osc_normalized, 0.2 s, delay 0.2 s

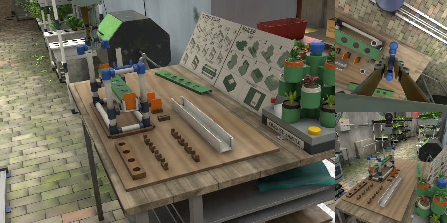R 727 370 257, 0 1 -100, -31 95 1, 20. Base. Camera 476 -1287 628, 29 87 -39, 93 -35 -7

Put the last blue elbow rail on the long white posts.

[0.053, -0.174, 0.087, 0.000, 0.004, -0.175, 1.00, 0.000, 0.000, 0.000]
